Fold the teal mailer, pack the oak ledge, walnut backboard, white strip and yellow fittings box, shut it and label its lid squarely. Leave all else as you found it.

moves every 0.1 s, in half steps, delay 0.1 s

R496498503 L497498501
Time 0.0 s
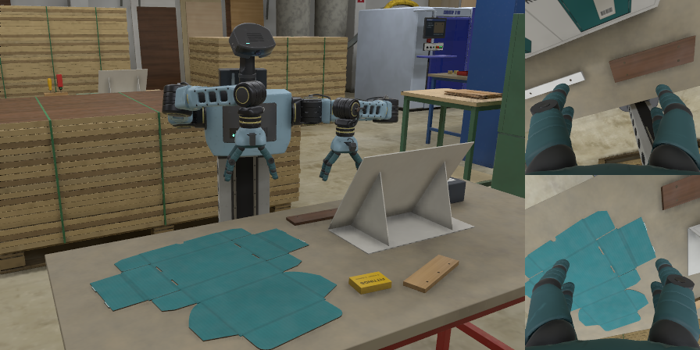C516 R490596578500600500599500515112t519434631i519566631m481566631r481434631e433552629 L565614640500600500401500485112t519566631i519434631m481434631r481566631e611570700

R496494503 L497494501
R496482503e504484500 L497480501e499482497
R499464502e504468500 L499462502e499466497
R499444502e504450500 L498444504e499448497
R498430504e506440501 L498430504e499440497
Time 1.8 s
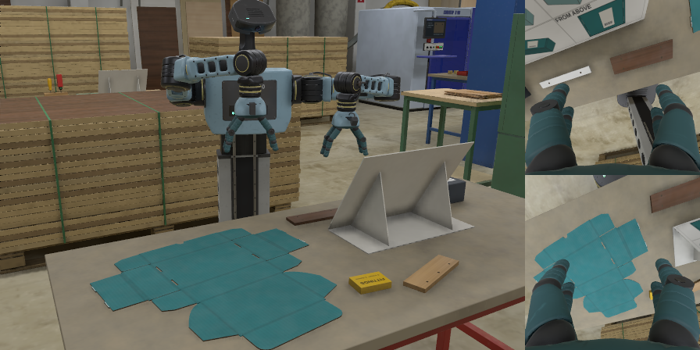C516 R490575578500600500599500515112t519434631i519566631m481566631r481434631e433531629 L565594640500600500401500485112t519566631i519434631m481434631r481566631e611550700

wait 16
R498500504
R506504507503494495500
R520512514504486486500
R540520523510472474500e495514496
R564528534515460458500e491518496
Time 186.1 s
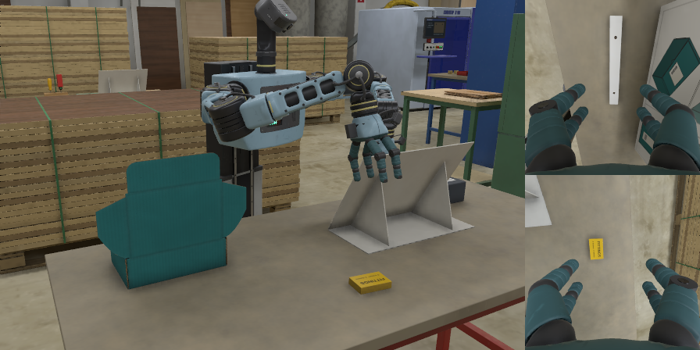C516 R562581514517597485535480409090t519447631i519553631m481553631r481447631e482551539 L603621653499600500546500411072t519544631i519456631m481456631r481544631e604551728

R504642500528500531500 L531582514
R502658501524500524500 L512570508
R499664502517500517500 L503550504
R496662500e521556516 L497528501
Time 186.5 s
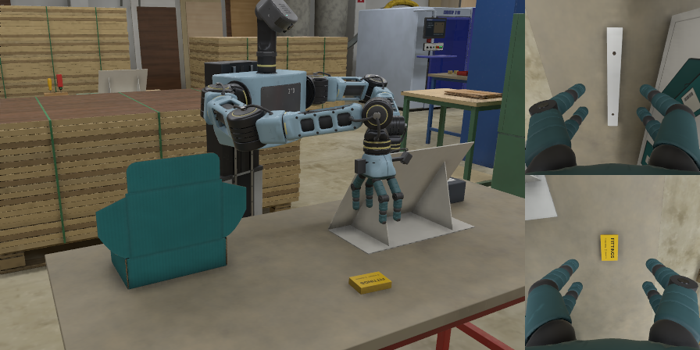C516 R563602514503600498537497407090t519447631i519553631m481553631r481447631e489556542 L607632654499600501546501411072t519544631i519456631m481456631r481544631e604553727

R496656500
R496634500
R497610501
R497578501
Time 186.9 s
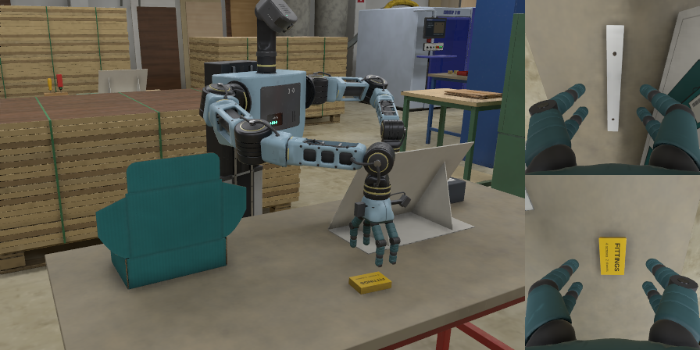C516 R562628514500600500537501407090t519447631i519553631m481553631r481447631e493567545 L607635654500600500546500411072t519544631i519456631m481456631r481544631e605554726

R497550501
R497526501
hold
hold
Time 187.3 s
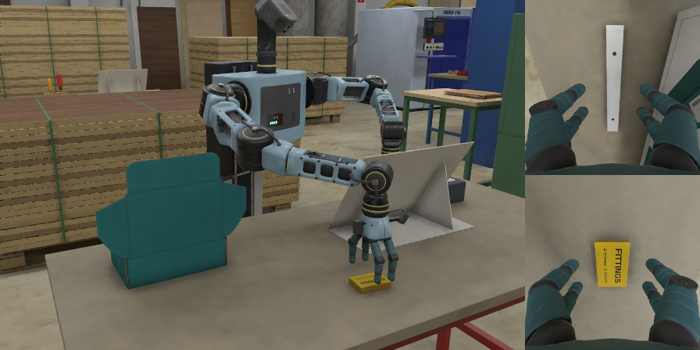C516 R562635514500600500537500407090t519447631i519553631m481553631r481447631e493570546 L607635654500600500546500411072t519544631i519456631m481456631r481544631e605554726

hold
hold
R497510501t500504500i500496500m500496500r500504500 L495512497500502500500
R497524501500502500500 L492526494
R497538501t500504500 L492538494
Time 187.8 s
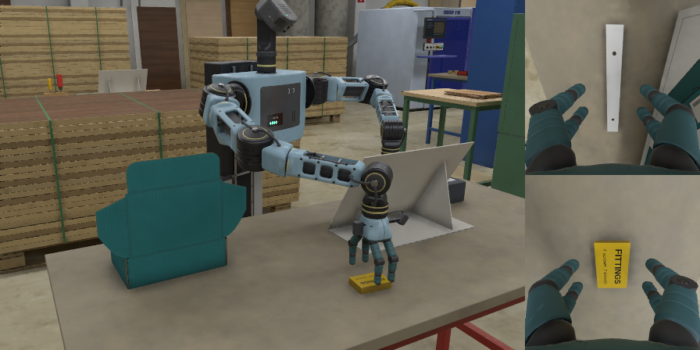C516 R562636514500600500537500407085t519450631i519551631m481551631r481449631e493570546 L606636654500600500546500411072t519544631i519456631m481456631r481544631e605555726

R499544502t500504500i500496500m500496500r500504500 L495544496
R497540501t500505500i500496500m500496500r500504500 L496538498
R497530501i500496500m500496500r500504500 L497530501
Rt500505500i500496500m500496500r500504500
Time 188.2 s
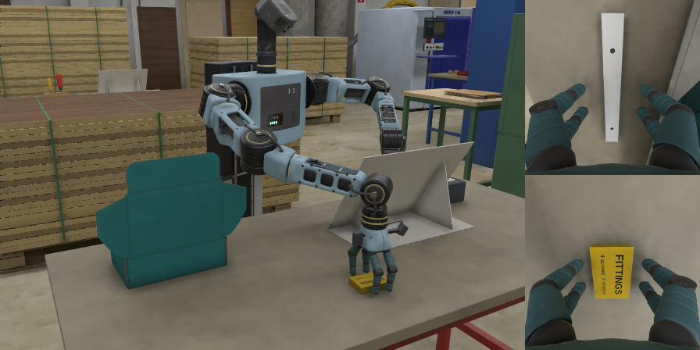C516 R562642514500600500536500407077t519454631i519547631m481547631r481452631e495572548 L606642653500600500545501411072t519544631i519456631m481456631r481544631e606556723

Rt500505500i500496500m500496500r500504500 L497508501
R497502501t500505500i500496500m500496500r500504500 L497502501
Rt500505500i500496500m500496500r500504500
Rt500505500i500496500m500496500r500504500
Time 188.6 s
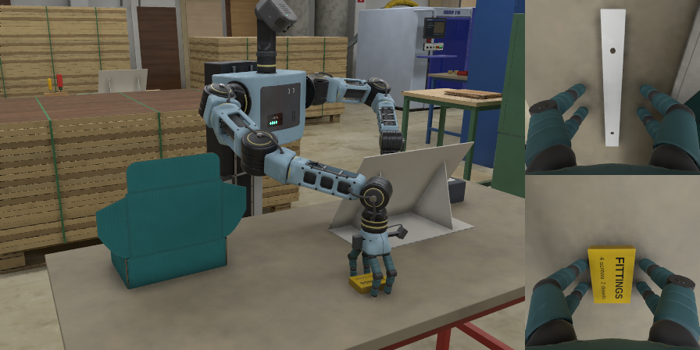C516 R562644514500600500536500407067t519460631i519543631m481543631r481457631e495573549 L606644653500600500545500411072t519544631i519456631m481456631r481544631e606557723

Rt500505500i500496500m500496500r500504500
Rt500505500i500496500m500495500r500504500
Rt500505500i500496500m500495500r500505500
Rt500505500i500496500m500495500
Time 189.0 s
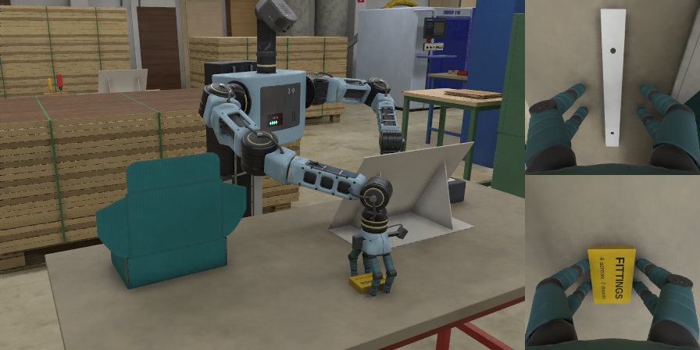C516 R562644514500600500536500407058t519465631i519539631m481538631r481461631e496573549 L606644653500600500545500411072t519544631i519456631m481456631r481544631e606557723

Rt500505500i500495500m500495500r500505500
Rt500505500i500495500m500495500r500505500
Rt500501500i500499500m500495500r500505500
Rm500500499r500505500
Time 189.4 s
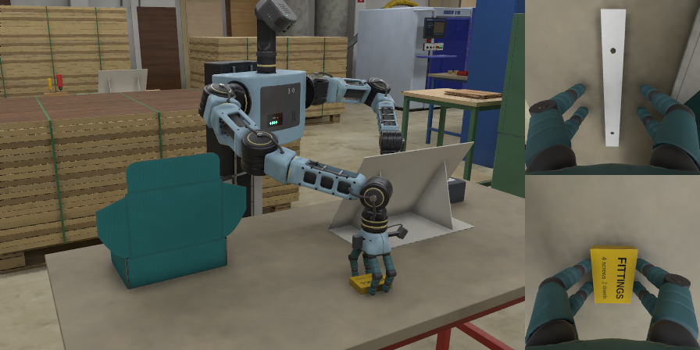C516 R562644514500600500536500407053t519467631i519536631m481535631r481466631e496573549 L606644653500600500545500411072t519544631i519456631m481456631r481544631e606557723

Ri500501500m500501500r500505500
Rt500504499i500494499m500494499r500506499
Rt500509498i500486498m500485498r500512498
Rt500512497i500480496m500480496r500517496
hold
Rt500511498 Lt500494500i500505500m500505500r500495500
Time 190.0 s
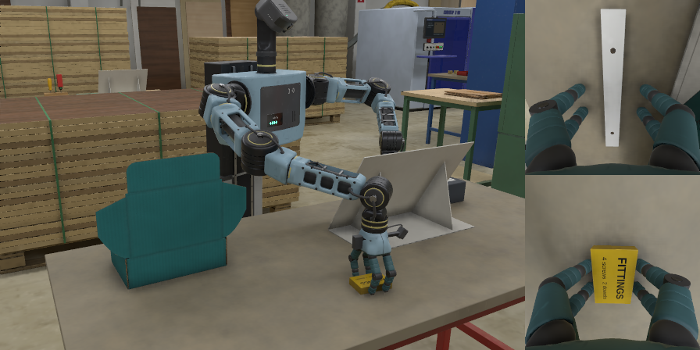C516 R562644514500600500536500407049t519469631i519534631m481533631r481468631e496573549 L606644653500600500545500411072t519544631i519456631m481456631r481544631e606557723

Ri500483497
Lt500494500i500505500m500505500r500495500
Lt500495500i500505500m500505500r500495500
Lt500495500i500505500m500505500r500495500
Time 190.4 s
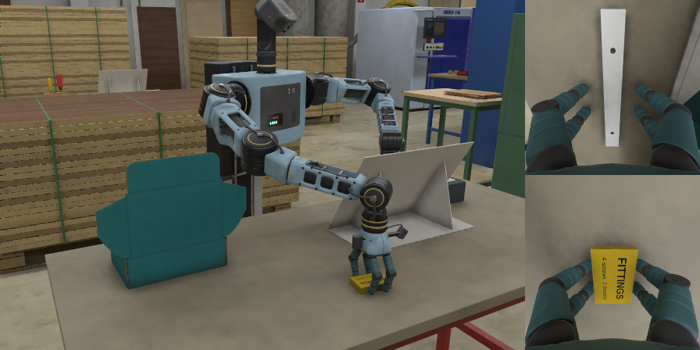C516 R562644514500600500536500407049t519469631i519534631m481533631r481468631e496573549 L606644653500600500545500411062t519538631i519460631m481460631r481540631e606557723

Lt500495500i500505500m500505500r500495500
Lt500495500i500505500m500505500r500495500
Lt500495500i500505500m500505500r500495500
Lt500495500i500505500m500505500r500495500
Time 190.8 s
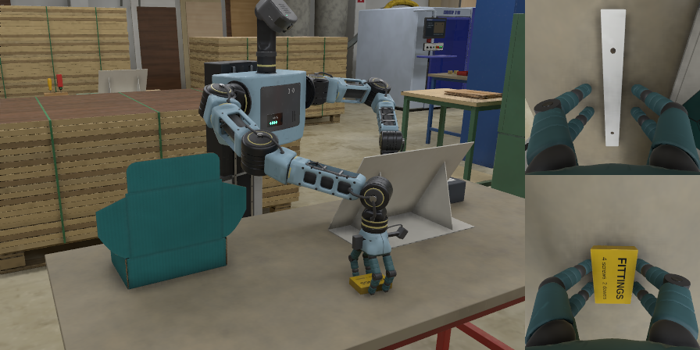C516 R562644514500600500536500407049t519469631i519534631m481533631r481468631e496573549 L606644653500600500546500411051t519532631i519465631m481466631r481535631e606557723

Lt500495500i500505500m500505500r500495500
Lt500495500i500505500m500505500r500495500
Lt500495500i500505500m500505500r500495500
Lt500495500i500505500m500505500r500495500
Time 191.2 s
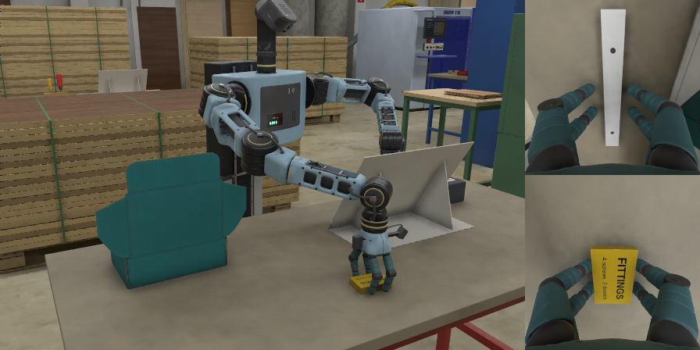C516 R562644514500600500536500407049t519469631i519534631m481533631r481468631e496573549 L606644653500600500546500411040t519525631i519470631m481472631r481529631e606557723

Lt500496500i500505500m500505500r500495500
Lt500496500i500505500m500505500r500495500
Lt500496500i500505500m500505500r500495500
Lt500496500i500505500m500505500r500495500
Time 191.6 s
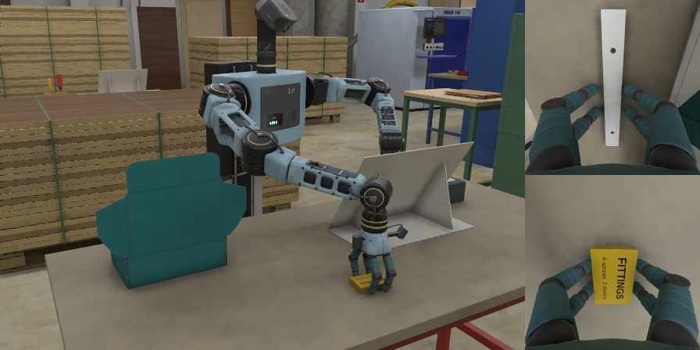C516 R562644514500600500536500407049t519469631i519534631m481533631r481468631e496573549 L606644653500600500546500411030t519520631i519474631m481477631r481524631e606557723

Lt500496500i500506500m500505500r500495500
Lt500496500i500506500m500505500r500495500
Lt500495500i500506500m500502500r500495500
Lt500501500i500506500m500499500r500495500
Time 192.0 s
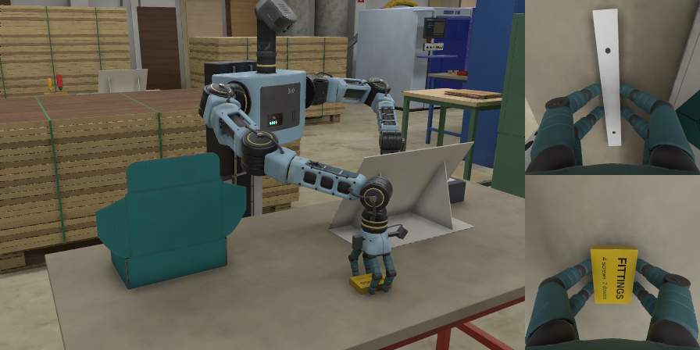C516 R562644514500600500536500407049t519469631i519534631m481533631r481468631e496573549 L606643653500600500546500411022t519516631i519478632m481481631r481519631e606557723

Lt500499499i500504499m500503499r500498499
Lt500495498i500510497m500511497r500492497
Lt500490496i500515494m500517494r500487495
Lt500489496i500517494m500518493r500485494
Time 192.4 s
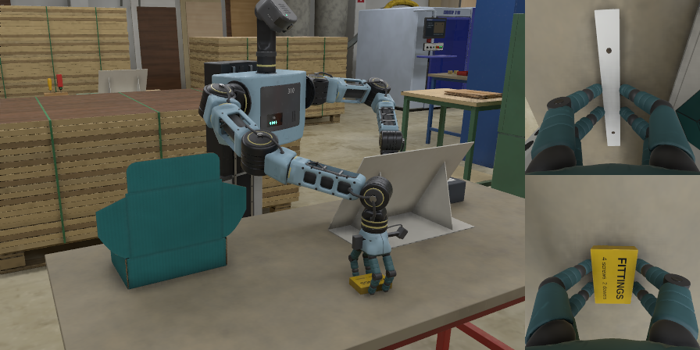C516 R562644514500600500536500407049t519469631i519534631m481533631r481468631e496573549 L606644653500600500545500411019t519516630i519480631m481482631r481518631e606557723

Li500516494
Lm500516494
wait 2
R497484501 L497484501
R497466501 L497464501
R497434501 L497432501
R496406503 L493404497500498500500
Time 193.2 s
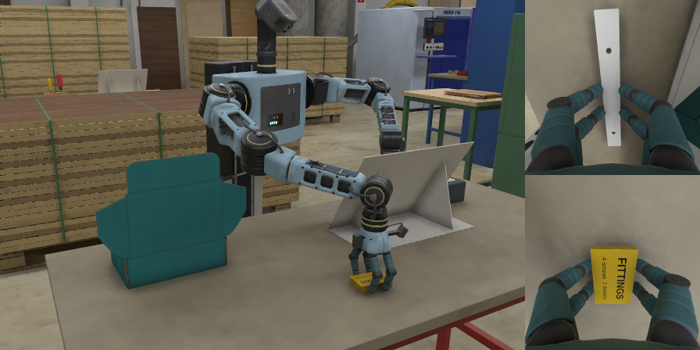C516 R562641514500600500536500407049t519469631i519534631m481533631r481468631e494572547 L606641653500600500546500411019t519515630i519480631m481483631r481518631e606556724

R496374503e484448477 L474384481500490500500e501470503
R497352507500496500500 L449380458500478500500
R498338514498490499500 L419402431500464500500
R495334524495484496500 L397434414502456501500
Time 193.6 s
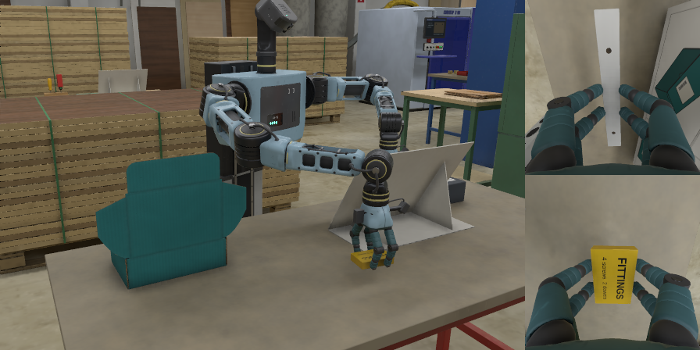C516 R563625514501600499536499407049t519469631i519534631m481533631r481468631e491566544 L603625651500600499550499413019t519515630i519480631m481483631r481518631e605552725

R485334537490480493500 L394462415502454501500
R469338547484476488500e439446476 L407478426500460500500
R444348558476474485500 L429486445499470502500
R422360567470474479500 L451492464499480502500
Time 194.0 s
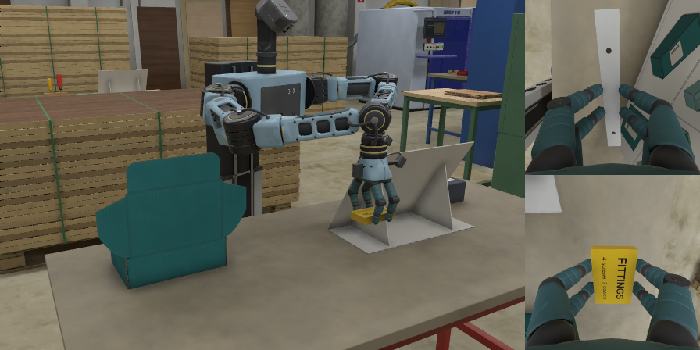C516 R560595520506600493547491412049t519469631i519534631m481533631r481468631e481555539 L587617636501600500570500429019t519515630i519480631m481483631r481518631e612549706

R406370573464474477500
R399376574461474475500 L486498493
R396380575461474475500
R396382575461474475500
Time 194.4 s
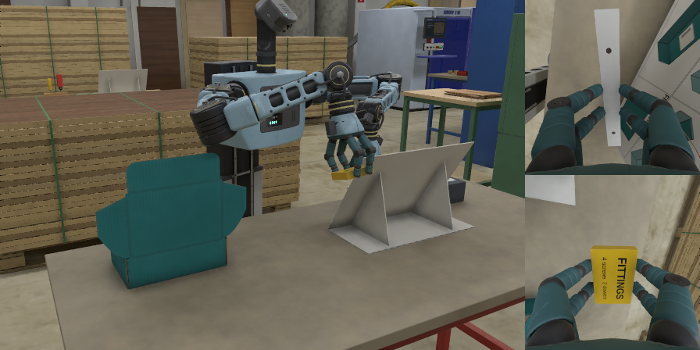C516 R549577529520595477555470422049t519469631i519534631m481533631r481468631e466551537 L582616633500600500575500433019t519515630i519480631m481483631r481518631e613549702

R403390571462476478500
R410402564465478479500
R430422551472484485500
R447444537481488489500
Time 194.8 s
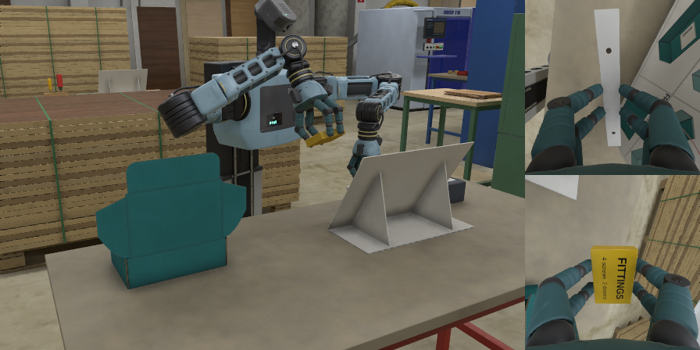C516 R532557541539583460559444441049t519469631i519534631m481533631r481468631e446546540 L582616633500600500575500434019t519515630i519480631m481483631r481518631e613549702

R469466523490494493500
hold
hold
hold
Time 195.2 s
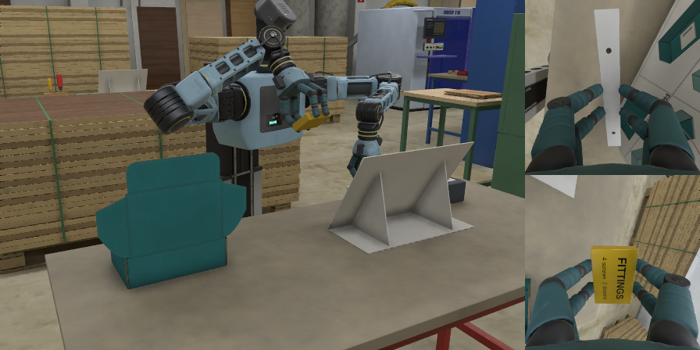C516 R527551544544578456558438447049t519469631i519534631m481533631r481468631e442545541 L582616633500600500575500434019t519515630i519480631m481483631r481518631e613549702

hold
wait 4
B499498499
B496493496
B492484492
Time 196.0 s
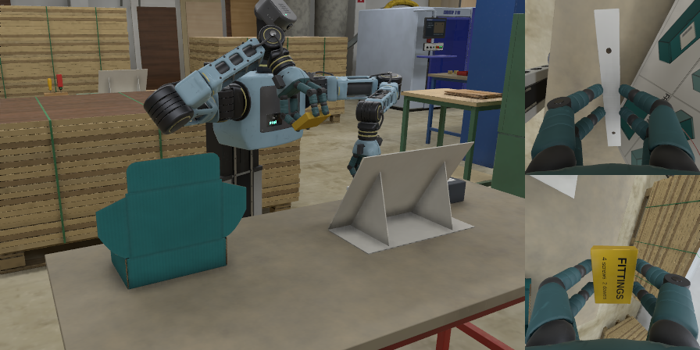C516 R527551544543579456558438447049t519469631i519534631m481533631r481468631e440545541 L582616632500600500575500433019t519515630i519480631m481483631r481518631e612549701

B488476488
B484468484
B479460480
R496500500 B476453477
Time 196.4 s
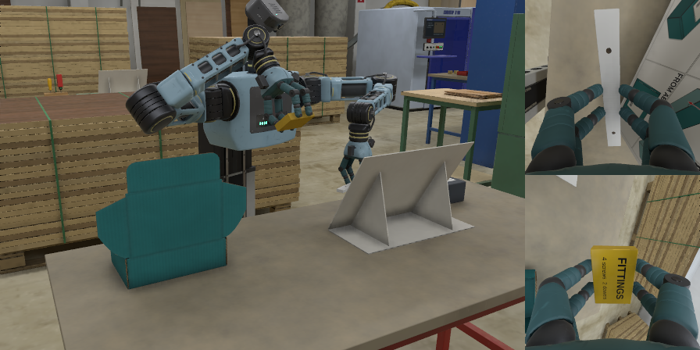C516 R510551539542579454556438445049t519469631i519534631m481533631r481468631e421545539 L569616625500600500572500430019t519515630i519480631m481483631r481518631e600549690

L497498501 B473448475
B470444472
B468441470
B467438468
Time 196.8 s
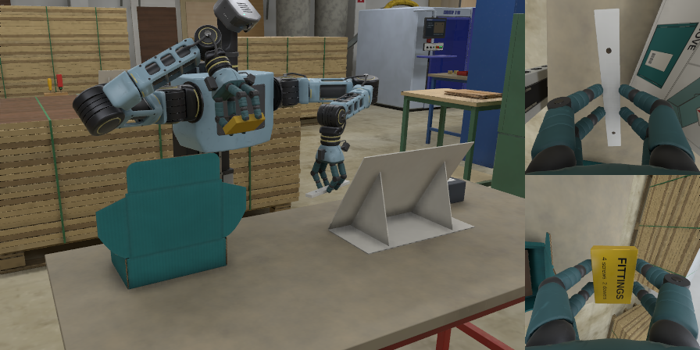C516 R477551529538579451552438441049t519469631i519534631m481533631r481468631e388545536 L542616611500600500566500425019t519515630i519480631m481483631r481518631e577549674

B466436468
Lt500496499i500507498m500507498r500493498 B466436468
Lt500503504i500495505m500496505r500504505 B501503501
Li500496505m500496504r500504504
